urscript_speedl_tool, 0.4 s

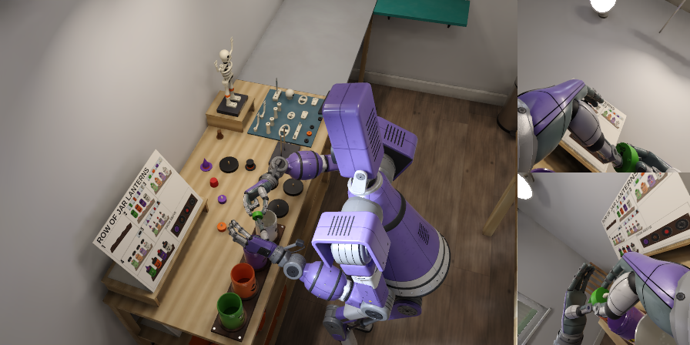R -81 1324 918, 12 7 -99, -99 0 -12, 18, tips 15 24 124, 15 69 125, 6 45 63, -10 43 56. L -115 1305 861, -45 -3 89, 76 51 40, 96, tips 14 11 123, 21 -102 125, 4 -103 125, -12 -103 122. Base. Camera 1552, -4 77 64, 100 6 0

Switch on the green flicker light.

speedl(in_tool([0.000, 0.000, 0.000, 0.00, 0.00, 0.00]), a=5) # right
rq_move(247) # right
set_thumb([0.000, 0.002, 0.000]) # right
set_index([0.001, -0.001, -0.001]) # right
set_middle([0.000, 0.000, 0.000]) # right
set_ring([0.000, 0.000, 0.000]) # right
speedl(in_tool([-0.003, -0.008, -0.035, 0.00, 0.00, 0.00]), a=5) # left
rq_move(1) # left
set_thumb([-0.001, -0.003, 0.001]) # left
set_index([0.000, 0.000, 0.000]) # left
set_middle([0.000, 0.000, 0.000]) # left
set_ring([0.000, 0.000, 0.000]) # left
set_base([0.000, 0.000, 0.000])
